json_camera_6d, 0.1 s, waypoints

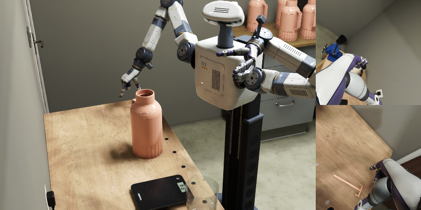R -152 -66 2232, 3 89 46, -88 24 -40, 71, tips 15 -12 123, 15 105 124, 6 44 74, -10 40 67, -21 39 60. L 235 -141 1363, -93 25 -25, -36 -61 71, 96, tips 15 12 123, 21 -106 124, 4 -106 125, -13 -107 122, -28 -104 102. Base. Camera 1056, -3 -89 -46
{"right": {"position": [-0.152, -0.066, 2.232], "rotation": [0.471, 0.390, -0.792, -0.882, 0.242, -0.405], "gripper": 0.071, "thumb": [0.015, -0.012, 0.123], "index": [0.015, 0.105, 0.124], "middle": [0.006, 0.044, 0.074], "ring": [-0.010, 0.040, 0.067], "little": [-0.021, 0.039, 0.060]}, "left": {"position": [0.235, -0.141, 1.363], "rotation": [-0.024, -0.755, -0.655, -0.357, -0.606, 0.711], "gripper": 0.096, "thumb": [0.015, 0.012, 0.123], "index": [0.021, -0.106, 0.124], "middle": [0.004, -0.106, 0.125], "ring": [-0.013, -0.107, 0.122], "little": [-0.028, -0.104, 0.102]}, "base": [0.000, 0.000, 0.000]}

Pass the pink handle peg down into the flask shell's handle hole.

{"right": {"position": [-0.153, -0.056, 2.237], "rotation": [0.480, 0.389, -0.786, -0.877, 0.247, -0.413], "gripper": 0.055, "thumb": [0.015, 0.000, 0.124], "index": [0.015, 0.094, 0.125], "middle": [0.006, 0.044, 0.074], "ring": [-0.010, 0.040, 0.066], "little": [-0.021, 0.039, 0.059]}, "left": {"position": [0.235, -0.141, 1.363], "rotation": [-0.024, -0.755, -0.655, -0.357, -0.606, 0.711], "gripper": 0.096, "thumb": [0.015, 0.012, 0.123], "index": [0.021, -0.106, 0.124], "middle": [0.004, -0.106, 0.125], "ring": [-0.013, -0.107, 0.122], "little": [-0.028, -0.104, 0.102]}, "base": [0.000, 0.000, 0.000]}
